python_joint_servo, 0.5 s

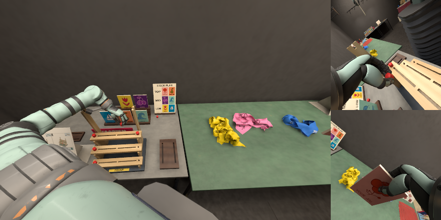R joints 65 95 -32 110 118 -83 48, 451 -328 580, 16 5 -99, 95 25 17, 3, tips 13 31 105, 21 46 106, 6 47 106. L joints -8 74 1 91 148 -97 -45, 297 446 248, -14 -15 -98, -34 93 -10, 10, tips 13 -26 104, 20 -49 105, 5 -50 105. Torso joints 410. Base. Head 28 44. Camera 68 40 746, 63 34 -70, 47 -88 0
right.servo_j([1.137, 1.651, -0.561, 1.920, 2.054, -1.445, 0.837])
right.gripper.move(0.003)
right.move_thumb(0.013, 0.031, 0.105)
right.move_index(0.021, 0.046, 0.106)
right.move_middle(0.006, 0.047, 0.106)
left.servo_j([-0.134, 1.298, 0.022, 1.592, 2.579, -1.693, -0.783])
left.gripper.move(0.010)
left.move_thumb(0.013, -0.026, 0.104)
left.move_index(0.020, -0.049, 0.105)
left.move_middle(0.005, -0.050, 0.105)
torso.move(0.410)
base.move(0.000, 0.000, 0.000)
head.move(0.489, 0.772)

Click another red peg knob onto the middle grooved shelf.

right.servo_j([1.139, 1.648, -0.562, 1.920, 2.052, -1.447, 0.839])
right.gripper.move(0.000)
right.move_thumb(0.014, 0.035, 0.104)
right.move_index(0.020, 0.044, 0.105)
right.move_middle(0.006, 0.045, 0.105)
left.servo_j([-0.430, 1.009, 0.132, 1.969, 2.183, -1.270, -0.821])
left.gripper.move(0.000)
left.move_thumb(0.014, -0.035, 0.102)
left.move_index(0.019, -0.044, 0.104)
left.move_middle(0.005, -0.046, 0.104)
head.move(0.487, 0.772)
